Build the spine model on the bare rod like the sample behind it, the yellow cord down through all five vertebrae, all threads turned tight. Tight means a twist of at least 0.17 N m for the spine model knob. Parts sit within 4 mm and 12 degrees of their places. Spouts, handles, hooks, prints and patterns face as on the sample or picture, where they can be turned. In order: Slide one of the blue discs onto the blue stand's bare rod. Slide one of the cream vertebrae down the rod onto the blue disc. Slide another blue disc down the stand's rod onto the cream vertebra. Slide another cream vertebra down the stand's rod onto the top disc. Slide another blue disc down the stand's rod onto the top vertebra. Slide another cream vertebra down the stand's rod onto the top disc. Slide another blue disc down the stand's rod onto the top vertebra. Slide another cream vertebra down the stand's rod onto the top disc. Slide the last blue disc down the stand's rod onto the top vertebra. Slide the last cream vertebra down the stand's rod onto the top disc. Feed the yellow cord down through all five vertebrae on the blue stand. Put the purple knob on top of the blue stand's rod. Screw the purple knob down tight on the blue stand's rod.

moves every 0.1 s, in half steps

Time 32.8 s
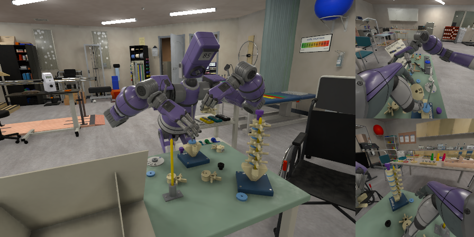C516 R511560427550582528549500413096t515488623i521606624m504606625r487607622e424560476 L530546460461582541573500568028t516483624i515426626m506455563r490457556e602555504

L430428528500530503500e452436468
L442448528498524501500e468444480
L458476525500518500500t500490499e482466491
L468502522500514500500e484496493
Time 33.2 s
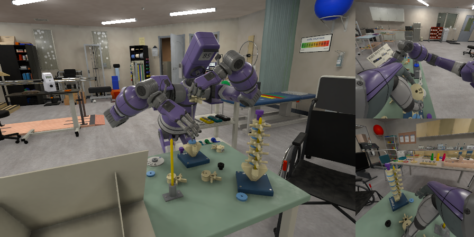C516 R510560427550582528549500413096t515488623i521606624m504606625r487607622e424561476 L519537466468582547583500555028t515484624i515426626m506455563r490457556e594544499

L478514514500510500500e489512496
L490512506
hold
hold
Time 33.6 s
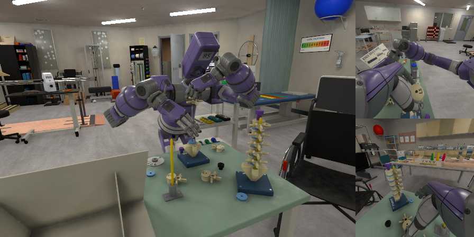C516 R511560427550582528549500413096t515488623i521606624m504606625r487607622e424561476 L517539468470582548585500553028t515484624i515426625m506455563r490457556e593545498

L500500500
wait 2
L499508498
L500516497
L500520497
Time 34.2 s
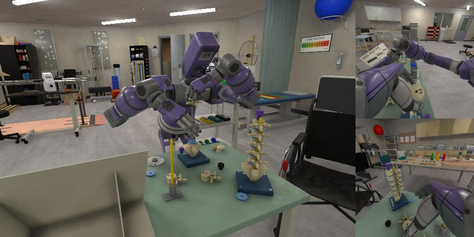C516 R510560427550582528549500413096t515488623i521606624m504606625r487607622e424561476 L517540467470582548585500553028t515484624i515426625m506455563r490457556e593547498

L499522498
L500534500
L500550500
L500568500
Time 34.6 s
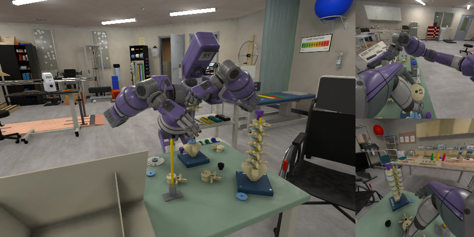C516 R511560427550582528549500413096t515488623i521606624m504606625r487607622e424561476 L517548467470582548585500553028t515484624i515426625m506455563r490457556e594552499

L500586500
L500596500
L500598500e513558521
L499596498e510552521
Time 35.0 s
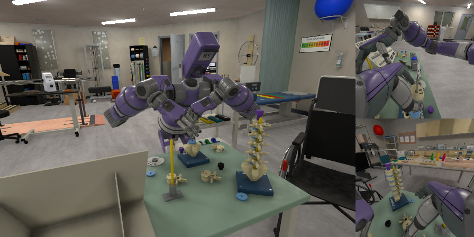C516 R511560427550582528549500413096t515488623i521606624m504606625r487607622e424560476 L517566467470582548585500553028t515484624i515426625m506455563r490457556e596564503

L500594500e507550520
L500578500
L500558500
L500540500
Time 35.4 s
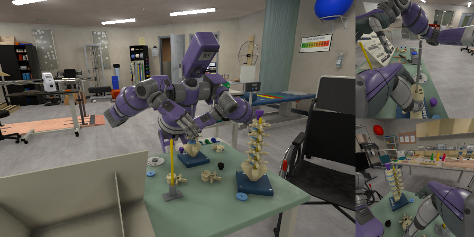C516 R511560427550582528549500413096t515488623i521606624m504606625r487607622e424560476 L517583467470582548585500553028t515484624i515426625m506455563r490457556e597573507

L500526500
L500514500t502488498
hold
hold
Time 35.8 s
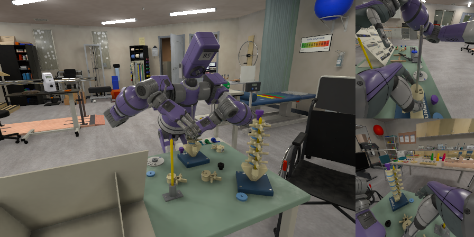C516 R510560427550582528549500413096t515488623i521606624m504606625r487607622e424560476 L517587467470582548585500553028t515484624i515426625m506455563r490457556e597575507

Lt501492499i501508499
Lt500497500i500503500
Lt500501500i500499500
Lt500501500i500499500
Lt500502500i500498500
Lt500502500i500498500
Lt500503500i500497500
Lt500501500i500496500m500501503r500501502
Lt500499500m500500506r500501505
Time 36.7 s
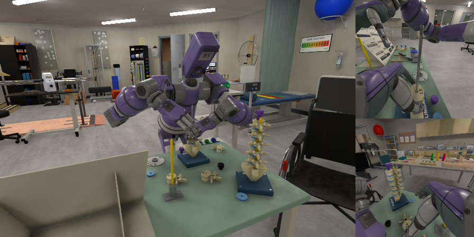C516 R510560427550582528549500413096t515488623i521606624m504606625r487607622e424560476 L517587467470582548585500553034t515488624i515422626m506456564r490457557e597575507

Lm500501507r500501505
Lm500500506r500501506
Lm500500505r500501505
hold
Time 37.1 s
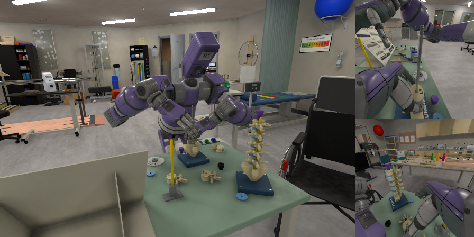C516 R510560427550582528549500413096t515488623i521606624m504606625r487607622e424560476 L517587467470582548585500553033t515487624i515420626m506456572r490459564e597575507

Lm500500502
hold
hold
Ri499500500m500493500r500499500 Lr500500501
Ri497500500m500467494r500480501
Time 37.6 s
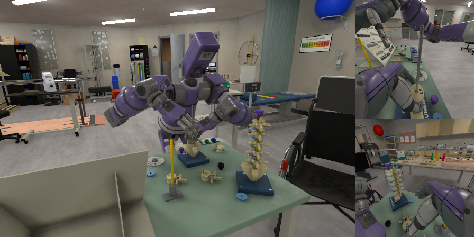C516 R510560427550582528549500413096t515488623i520606624m504601625r487605622e424560476 L517587467470582548585500553033t515487624i515420626m506456574r490459566e597575507

Ri495500500m501445473r501448487
Ri495500500m502450457r502438457
Rm502473461r502459447
hold
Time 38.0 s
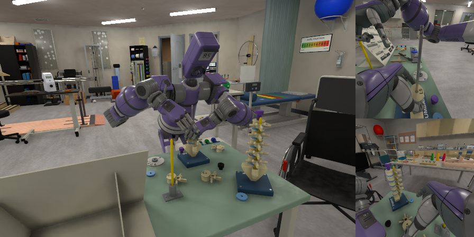C516 R510560427550582528549500413072t515488623i515605624m506545581r489540575e424560476 L517587467470582548585500553033t515487624i515420626m506456574r490459566e597575507

Rm500497492r501498487
Rm500499495r500500495
Rm500500496r500500497
hold
hold
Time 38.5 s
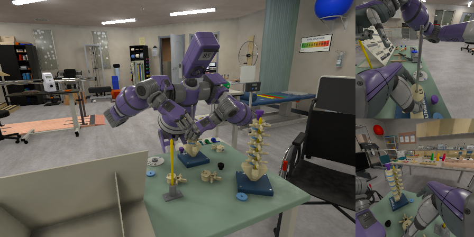C516 R510560427550582528549500413072t515488623i515605624m506544574r490540566e424560476 L517587467470582548585500553033t515487624i515420626m506456574r490459566e597575507

hold
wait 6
R504482502t500502501i500492502 L502484493
R511460501t500507502i500487502 L510468484
R525436502498500501500t500512501i500484497 L528464468500494500500
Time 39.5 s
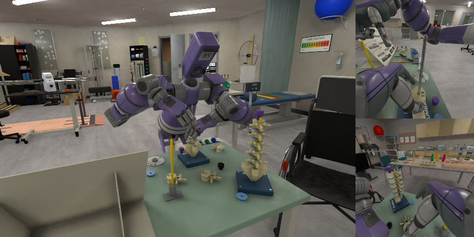C516 R512555428550582528549499413063t515492624i515595626m506544574r490540566e426559474 L518583465470582548585500553033t515487624i515420626m506456574r490459566e597573506

R537422503t500513501i500488494 L549474459500484500500
R549410505500500503500i500490487 L576484469501474502500
R556408505500500503500i501490486 L597494488501470502500
R562408505497500503500t500502497i500497492 L607500506500468500500e580506560
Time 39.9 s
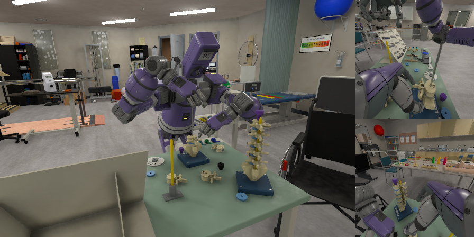C516 R522537428549583528549500413043t515503625i516579610m506544574r490540566e439552465 L534580460461582542574500568033t515487624i515420626m506456574r490459566e605572510

R565410502t500505492i501497495 L604504511500470500500e578504567
R568414500498500501500t500510485 L581504512500476500500
R571420497498500501500t500511484 L556502510500484500500
R577426492497502503500t500508494i500498499 L528502505502492499500
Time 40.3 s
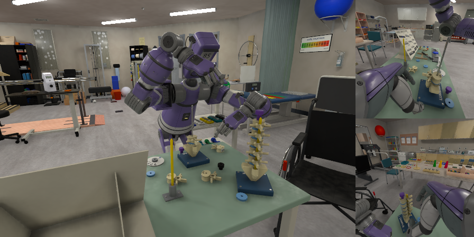C516 R537519428547584527550500413030t516515609i516577608m506544574r490540566e456539458 L549580462455582535562500578033t515487624i515420626m506456574r490459566e618572522

R581434487t500509502i501490497m500500497r500501498
R583454477498500501500t501501497i499500500m501500500r500501500 L500500500500500500500
R579484467498500501500t500502497i500497499m500500499r500500499
R569524457t500497495i499505501m500500502r500500501
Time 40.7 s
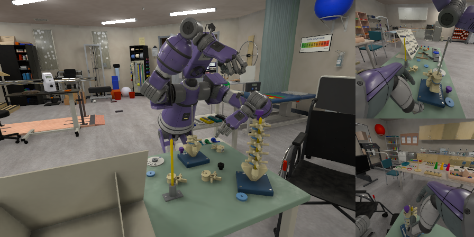C516 R553512423546585526550500413024t516519608i517573607m506544573r490541565e474527458 L550580462455582535562500579033t515487624i515420626m506456574r490459566e619572523

R551558452498502501500
R528586450t500498499m500500501e506540492
R512594453498500501500
R502600456
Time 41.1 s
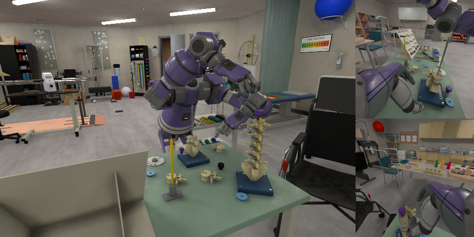C516 R559529413544586526549500413028t516517607i516576607m506544574r490541566e478533457 L550580462455582535562500579033t515487624i515420626m506456574r490459566e619573523

R498602460497500503500
R493602464
R489604465
R487604466498500501500
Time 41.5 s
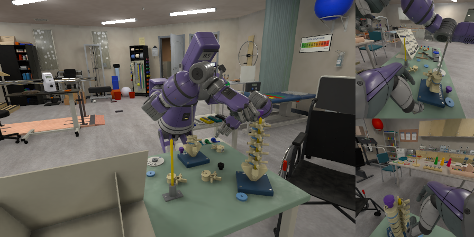C516 R557550405544587525549500413028t516517607i516576607m506544574r490541566e475546456 L550580462455582535562500579033t515487624i515420626m506456574r490459566e619573523

R486602468
R484604469498502504500e481546506
R484602472e482544507
R485604473e488544508
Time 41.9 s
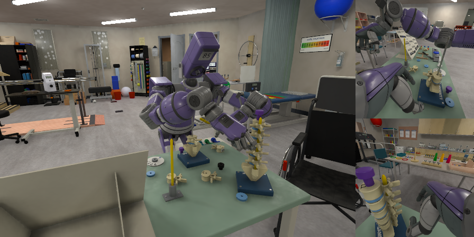C516 R554572399542588524549500413028t516517607i516576607m506544574r490541566e472556457 L550580462455582535562500579033t515487624i515420626m506456574r490459566e618572523

R484604475498500501500
R484604475
R485604476498500501500
R489600481498500504500
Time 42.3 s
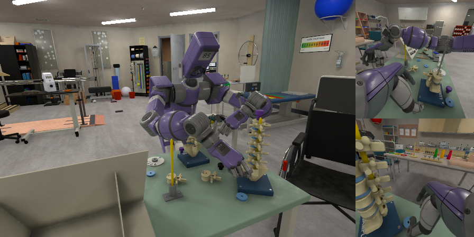C516 R551594394541588523549500413028t516517607i516576607m506544574r490541566e471566459 L550580462455582535562500579033t515487624i515420626m506456574r490459566e618572523

R491596487
R499574493
R503554497
R504526499
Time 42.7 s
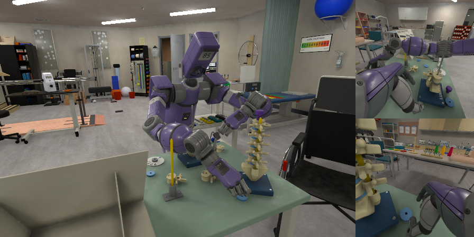C516 R551608392540589523549500413028t516517607i516576607m506544574r490541566e473572461 L550580462455582535562500579033t515487624i515420626m506456574r490459566e618572523

hold
R500500500
hold
R500500500
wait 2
R514512507
R524526513
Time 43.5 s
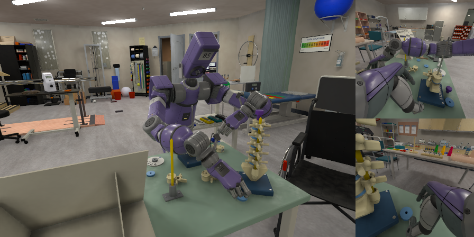C516 R551609393540589522549500413028t516517607i516576607m506544574r490541566e474573461 L550580462455582535562500579033t515487624i515420626m506456574r490459566e618572523

R527538516498500501500
R520540512
R512538508
R505530503
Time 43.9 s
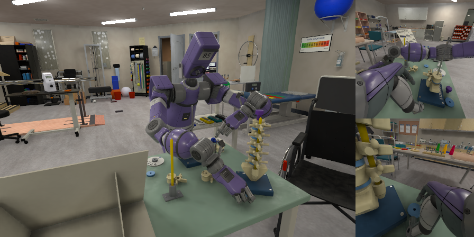C516 R556617395539589522549500413028t516517607i516576607m506544574r490541566e477576463 L550580462455582535562500579033t515487624i515420626m506456574r490459566e618572523

R500518500
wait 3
R500506500
Rt499499500
hold
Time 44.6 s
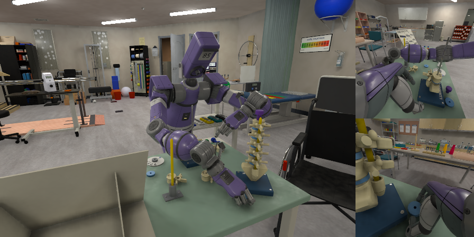C516 R556619395539589522549500413028t517517606i516576607m506544574r490541566e477577463 L550580462455582535562500579033t515487624i515420626m506456574r490459566e618572523

hold
Rt500506500i501495501
Rt501512500i501489501
Ri502488500
Rt500504500i500500499
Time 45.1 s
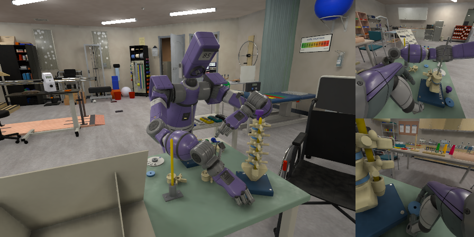C516 R556619395540589522549500413020t517523607i517571608m506544574r490541566e477577463 L550580462455582535562500579033t515487624i515420626m506456574r490459566e618572523

Rt499498499i500498498m500500499r500500499
Rt499501498i500496497m500500497r500500497
Rt499500499
Rt499503500i501494499m500500497r500500497
